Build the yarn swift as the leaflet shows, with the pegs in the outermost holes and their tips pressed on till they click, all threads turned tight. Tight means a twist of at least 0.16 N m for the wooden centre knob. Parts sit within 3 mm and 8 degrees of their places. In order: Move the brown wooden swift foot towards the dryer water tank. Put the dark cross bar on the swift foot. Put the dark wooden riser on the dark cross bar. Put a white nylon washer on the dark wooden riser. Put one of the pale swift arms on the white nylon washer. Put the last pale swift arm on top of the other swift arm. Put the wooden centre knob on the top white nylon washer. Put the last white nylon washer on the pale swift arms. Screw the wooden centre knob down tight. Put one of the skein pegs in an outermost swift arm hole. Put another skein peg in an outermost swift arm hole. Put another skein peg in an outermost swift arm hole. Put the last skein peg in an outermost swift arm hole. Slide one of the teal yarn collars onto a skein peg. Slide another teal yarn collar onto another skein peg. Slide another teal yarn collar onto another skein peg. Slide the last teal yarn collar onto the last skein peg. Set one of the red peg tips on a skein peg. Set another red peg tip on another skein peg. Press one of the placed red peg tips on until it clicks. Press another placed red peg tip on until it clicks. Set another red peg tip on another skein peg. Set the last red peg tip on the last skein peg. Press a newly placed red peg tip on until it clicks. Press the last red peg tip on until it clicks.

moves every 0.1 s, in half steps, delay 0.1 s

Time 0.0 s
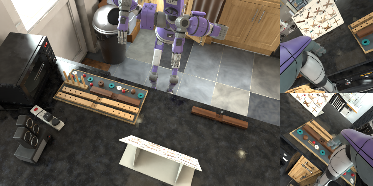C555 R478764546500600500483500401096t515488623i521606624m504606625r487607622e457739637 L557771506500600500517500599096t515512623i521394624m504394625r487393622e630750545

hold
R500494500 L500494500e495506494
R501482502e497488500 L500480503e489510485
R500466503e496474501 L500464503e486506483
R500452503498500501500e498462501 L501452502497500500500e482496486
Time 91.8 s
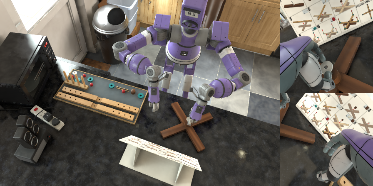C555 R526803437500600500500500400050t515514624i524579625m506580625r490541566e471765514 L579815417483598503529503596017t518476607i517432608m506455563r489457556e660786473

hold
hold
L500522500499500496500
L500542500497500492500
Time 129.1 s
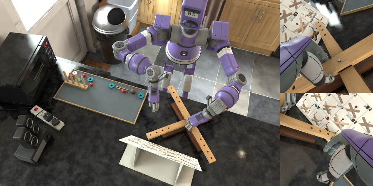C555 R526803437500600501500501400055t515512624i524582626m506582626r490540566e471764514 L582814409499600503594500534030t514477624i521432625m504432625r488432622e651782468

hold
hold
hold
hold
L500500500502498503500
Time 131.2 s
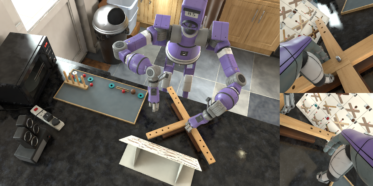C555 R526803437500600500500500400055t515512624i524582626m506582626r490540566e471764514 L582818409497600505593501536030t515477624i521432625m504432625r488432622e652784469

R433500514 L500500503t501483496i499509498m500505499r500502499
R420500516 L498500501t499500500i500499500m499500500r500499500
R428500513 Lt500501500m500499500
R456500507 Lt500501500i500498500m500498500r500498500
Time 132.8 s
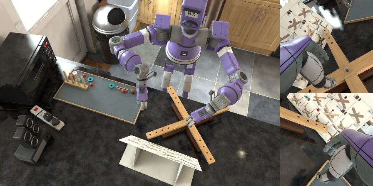C555 R509803440500600500500500400055t515512624i524582626m506582626r490540566e465765526 L582801409497600505593501536050t515486624i521421626m504421626r487420622e651776467

L499500498
hold
hold
Lt500503501i500496501m500498500r500501500
Lt500510501i501488501m500492501r501515494
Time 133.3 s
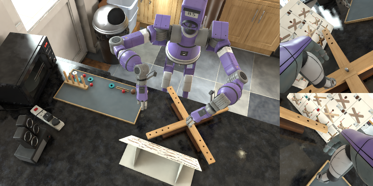C555 R509803440500600500500500400055t515512624i524582626m506582626r490540566e465765526 L582801409497600505593501536050t515486624i521421626m504421626r487420622e651776467

Lt500519500i502481500m501482501r502533477
Lt500522498i502481499m502477500r502536458
Lt500517498m502481499r500522455
Li501492498r501508469
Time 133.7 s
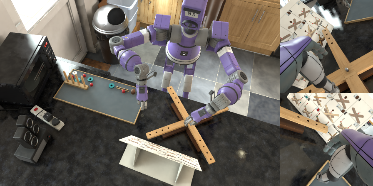C555 R509803440500600500500500400055t515512624i524582626m506582626r490540566e465765526 L582801409497600505593501536092t515507624i523399626m505400627r488457589e651776467

Lr501501485
hold
hold
B500497498
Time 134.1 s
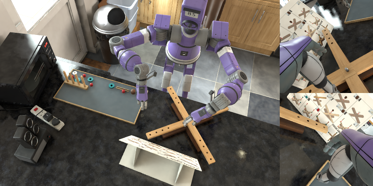C555 R509803440500600500500500400055t515512624i524582626m506582626r490540566e465765526 L582801409497600505593501536096t515512623i524394624m506394626r490460567e651776467

B500491494
B499485490
B498479486
B498474482
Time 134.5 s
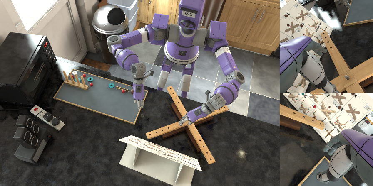C555 R502803443500600501498501400055t515512624i524582626m506582626r490540566e461765529 L574801410497600505594501534096t515512623i524394624m506394626r490460566e646776467

B498470479
B498468478
B498467478
B498466477
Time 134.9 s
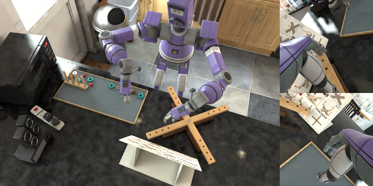C555 R481803452500600500492500400055t515512624i524582626m506582626r490540566e447765540 L551801415497600505596501528096t515512623i524394624m506394626r490460566e627776466

B498467478
B498471480
B498475482
B499480486
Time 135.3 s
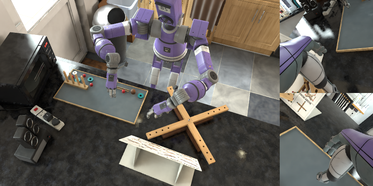C555 R460803463501600500485500401055t515512624i524582626m506582626r490540566e431765553 L527801421498600506598501521096t515512623i524394624m506394626r490460566e607776467

B499485489
L502500499 B500491494
hold
hold
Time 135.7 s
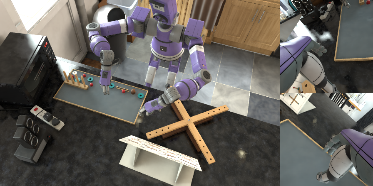C555 R452803468501600500483500402055t515512624i524582626m506582626r490540566e424765559 L518801424498600506598501519096t515512623i524394624m506394626r490460566e597776468

hold
hold
hold
hold
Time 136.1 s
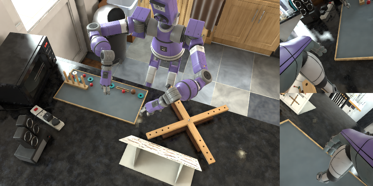C555 R452803467500600500483500402055t515512624i524582626m506582626r490540566e425765559 L519801423498600506598501519096t515512623i524394624m506394626r490460566e597776468

hold
hold
hold
L494504512500494500500t500492501i500506501m500503499
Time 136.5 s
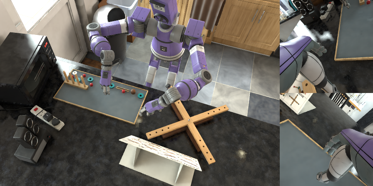C555 R452803467500600500483500402055t515512624i524582626m506582626r490540566e424765559 L519801423498600506598501519096t515512623i524394624m506394626r490460566e597776468

L487510527500488500500t500487501i500511501m500508499
L478518548499480498500t500484501i500514501m500512500
L471524565499472498500t500486500i500512500m500513500
L465526575499468498500t500486500i500512500m500513500
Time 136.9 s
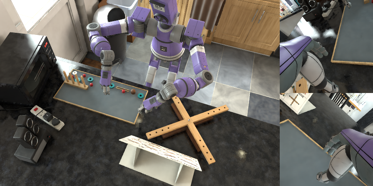C555 R452803467500600500483501402055t515512624i524582626m506582626r490540566e424765559 L516803429498600505596501528082t515500624i523405625m506401625r490460566e600779469

L461528580499466498500t500486500i500511500m500512500
L461528580499466498500t500493500i500512500m500512500
L461530583499466498500t500495500i500505500m500511500
L461530583499464498500t500497500i500505500m500505500
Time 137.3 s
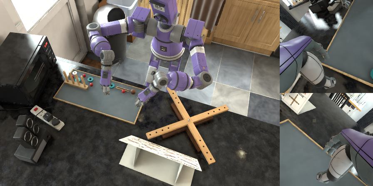C555 R452803467500600500483501402055t515512624i524582626m506582626r490540566e424765559 L507810448498600502584500554049t515484624i523422626m506419625r490460566e600784470

L463530581499464498500t500502500i500501500
L461530583499466498500t500492499i500506499m500503499r500500499
L461528580499466498500t500499500i500501500m500502500
L463526576499466498500t500493499i500504499m500504499
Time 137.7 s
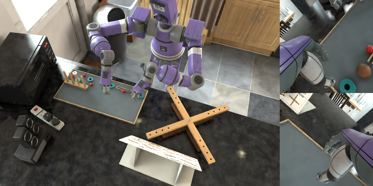C555 R452803467500600500483501402055t515512624i524582626m506582626r490540566e424765559 L498816467499600501567500574041t515481624i523426625m506424625r490460566e589789471

L466524569499470498500t500502501i500498501m500500501e426512517
L474520553500478497500i500499500e443496509
L483512534500486500500r500500501e462484503
L493506517500492500500t500501500e483488500
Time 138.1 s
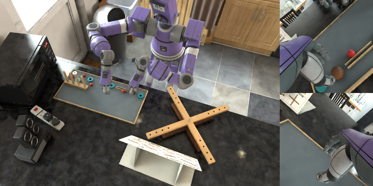C555 R452803467500600500483501402055t515512624i524582626m506582626r490540566e424765559 L492821480500600500551500586041t515481625i523425625m506424625r490460566e574792474

hold
hold
hold
hold
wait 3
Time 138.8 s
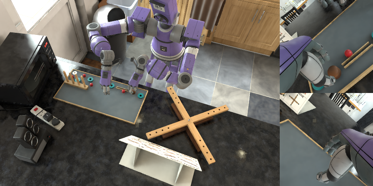C555 R452803467500600500483500402055t515512624i524582626m506582626r490540566e424764559 L491822481500600500549500587042t515481624i524425625m506424625r490460566e572790474

hold
L500516500
L500530500
L500532500
L499524498
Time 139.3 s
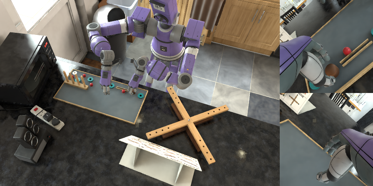C555 R452803467500600500483501402055t515512624i524582626m506582626r490540566e424765559 L491826481500600500549500587042t515481624i524425625m506424625r490460566e572792475

L500522500
L501520502
L500512500
hold
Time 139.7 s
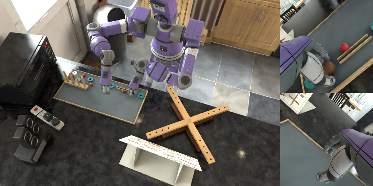C555 R452803467500600500483500402055t515512624i524582626m506582626r490540566e424764559 L491830481500600500549500587042t515481624i524425625m506424625r490460566e573795476

hold
Lt500497500i500502500m500503500
Lt500495500i500504500m500505500
Lt500495500i500504500m500505500
Lt500495500i500504500m500505500
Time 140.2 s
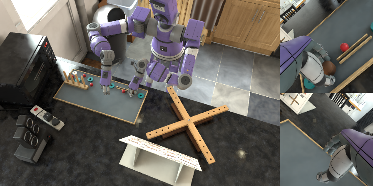C555 R452803467500600500483500402055t515512624i524582626m506582626r490540566e424764559 L491830481500600500549500587037t515479625i523427625m506427626r490460566e573795476

Lt500496500i500504500m500505500
Lt500496500i500504500m500505500
Lt500501500i500499500m500506500
Lt500496499i500501500m500501499r500500499
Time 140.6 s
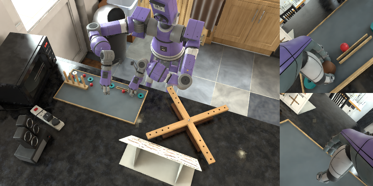C555 R452803467500600500483500402055t515512624i524582626m506582626r490540566e424764559 L491830481500600500549500587029t515475625i524431625m506432626r490460566e573795476

Lt500491498i500503499m500502498r500499498
Lt501487497i500505499m500503498r500500497
Lt500492498i500503499m500503499r500500497
Lt501492498i499504499m500504499r500500497
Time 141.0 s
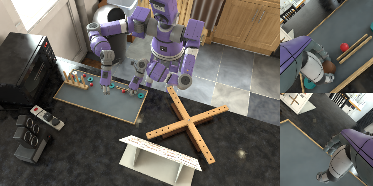C555 R452803467500600500483500402055t515512624i524582626m506582626r490540566e424765559 L491830481500600500549500587027t515474624i524431625m506432625r490459565e573795476

Lr500500497
Lm500505498r500500497
Lr500499497
Lt500492498r500499497
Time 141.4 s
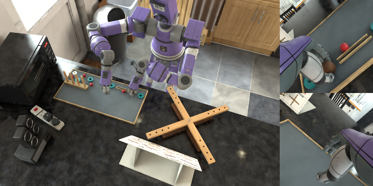C555 R452803467500600500483500402055t515512624i524582626m506582626r490540566e424764559 L491830481500600500549500587027t515474624i524431625m506432625r490460561e573795476

Rt500498501i499503501m500495498 Lt500491498m500504499r500499497
Rt500491501i497511501m499482489
Rt500482500i494519499m499468471
Rt500480498i494520497m500468458 Lr500499499
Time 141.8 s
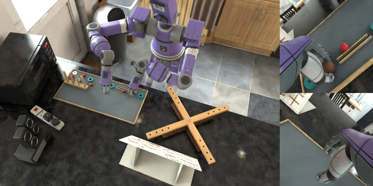C555 R452803467500600500483500402056t515509625i523586626m506575622r490540566e424764559 L491830481500600500549500587027t515474624i524431625m506433625r490458557e573795476

Rt500485498i494513497m501483464
Rm501494478
hold
Rm500499496
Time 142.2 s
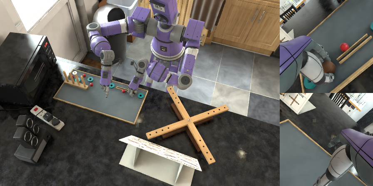C555 R452803467500600500483500402071t515489623i516605624m506545578r490540566e424764559 L491830481500600500549500587027t515474624i524431625m506433625r490458556e573795476

hold
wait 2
Li500505499m500505498r500499499
Ri500498501
R496500508500498500500t500505501i500488502 L500496500t501490498
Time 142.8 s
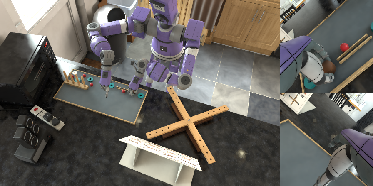C555 R452803467500600500483500402071t515488623i515606623m506544574r490540566e424764559 L491830481500600500549500587027t515474624i524431625m506433625r490457556e573795476

R489502523500496500500t500511501i500482498 L500488500i499505499m500505499
R477504544500492500500t500512501 L506476495
R465506567500488500500t500511499i500490490 L517464486
R458506582500486500500t500510494i501490485 L534460468t501489498e535472480
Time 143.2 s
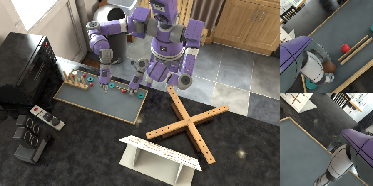C555 R450804472500600500486500401053t515498624i515588623m506544574r490540566e423765565 L492828481500600500549500587027t515474624i524431625m506433625r490457555e574794475

R454506587500486500500t500512487i501489487 L549464452i499506499
R454508587500484500500t501511484i501492492 L561468441m500506498
R454508590502484499500t501509488i500497498 L566470435
R452506591502484499500t500502497i500498499 L566470435502502499500
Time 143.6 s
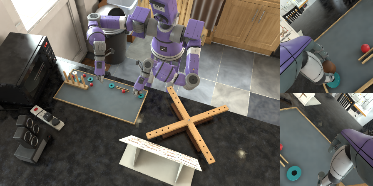C555 R440805491500600500497500400032t515513613i516576608m506544574r490540566e423764588 L502820471500600500549500587027t516474624i524431625m506433625r490457555e585789471

R453506588502484499500t499505501i501492498m500500498r500500499 L566470438e578474495
R449510586500484500500t500501498i500499500m500499500r500499500 L568470434e579472500
R446514576500484500500r500499500 L568472436e572476505
R433520561502482499500t501500497m500500501r500500501 L570472432
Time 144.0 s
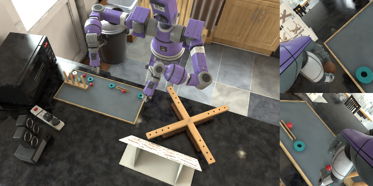C555 R429807511500600500509500400023t515518609i517570607m506544573r490540566e428761608 L516813457500600501550500587027t516474624i524431625m506433625r490457555e602784470

R424528538502480499500t500502499i500499500 L566472435
R413536523500480500500t500508499i501492498m500500498r500501498 L566472435
R411540513501482502500t500502500i500501500m501500500r500500499 L561474441
R405542512501480502500 L553478450
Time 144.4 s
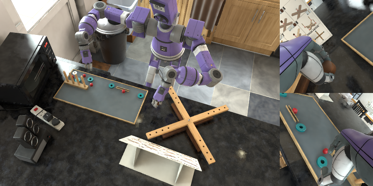C555 R415811520501600500522500402024t516519606i517572607m506543574r490540566e430761612 L530807444500600501550500587027t516474624i524431625m506433625r490457555e616779473

R408540510501480502500i499505501m500500501r500500501 L534486465
R409540511501482502500 L519492482
R414536510500482503500 L505496494497502500500
R429530507500486503500
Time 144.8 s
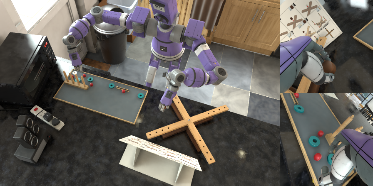C555 R393821523501600500537500407023t516521606i516573607m506543574r490540566e425764600 L540803435500600501550499587027t516474624i524431625m506433625r490457555e622777475

R449522505501490502500 L500500500500500500500
R472512503501494502500
hold
R498500501
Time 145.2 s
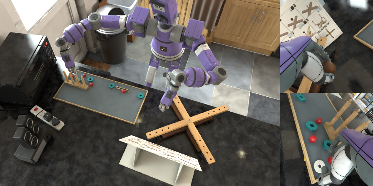C555 R381826524501600500545499411023t516521606i516573607m506543574r490540566e423767589 L540803434500600500550500586027t516474624i524431625m506433625r490457555e622777475

hold
hold
R500510500
R501528502
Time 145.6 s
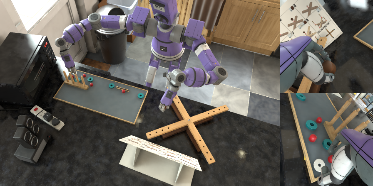C555 R381826524500600500545500411023t516521606i516573607m506543574r490540566e423767589 L540803434500600500550500586027t516474624i524431625m506433625r490457555e622777475

R501534502
R498526501
R498520501
R500520500e500498493
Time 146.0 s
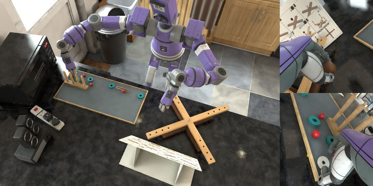C555 R381832524500600500545500411023t516521606i516573607m506543574r490540566e423769588 L540803434500600500550500586027t516474624i524431625m506433625r490457555e622777475

R500516500
hold
hold
hold
